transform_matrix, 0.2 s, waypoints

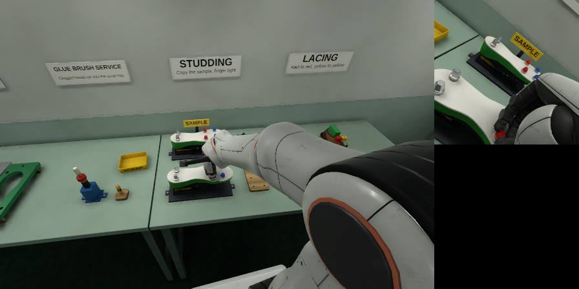R 533 44 141, 0 0 -100, 100 -7 0, 2, tips 21 54 176, 34 81 178, 9 73 176, -14 58 83, -30 58 75. Base. Camera 22 138 761, 73 -17 -67, -22 -97 0
matrix: 0.071 0.997 0.001 0.533 0.997 -0.071 -0.004 0.044 -0.004 0.001 -1.000 0.141; gripper: 0.002; thumb: 0.021 0.054 0.176; index: 0.034 0.081 0.178; middle: 0.009 0.073 0.176; ring: -0.014 0.058 0.083; little: -0.030 0.058 0.075
base: 0.000 0.000 0.000

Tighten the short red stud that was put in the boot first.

matrix: 0.177 0.984 0.000 0.532 0.984 -0.177 -0.004 0.045 -0.004 0.001 -1.000 0.139; gripper: 0.000; thumb: 0.024 0.076 0.167; index: 0.031 0.068 0.173; middle: 0.008 0.068 0.173; ring: -0.015 0.059 0.081; little: -0.030 0.058 0.073
